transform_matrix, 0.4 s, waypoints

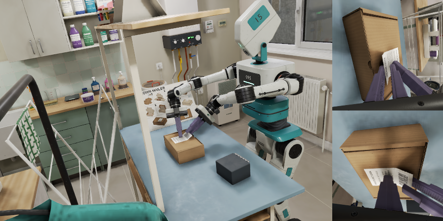R 610 -29 92, 16 56 -81, -96 27 -1, 0. L 558 -21 99, 82 -1 -57, 57 0 82, 14. Base. Camera 1043 1246 773, -26 -90 -36, -93 33 -15
right matrix: -0.216 -0.963 0.161 0.610 -0.784 0.269 0.559 -0.029 -0.582 -0.005 -0.813 0.092; gripper: 0.000
left matrix: 0.009 0.570 0.822 0.558 1.000 -0.004 -0.009 -0.021 -0.002 0.822 -0.570 0.099; gripper: 0.014
base: 0.000 0.000 0.000

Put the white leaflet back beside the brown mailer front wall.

right matrix: -0.217 -0.965 0.151 0.609 -0.791 0.264 0.552 -0.029 -0.572 0.000 -0.820 0.082
left matrix: 0.011 0.571 0.821 0.547 1.000 -0.004 -0.011 -0.022 -0.003 0.821 -0.571 0.114
base: -0.001 0.000 0.000
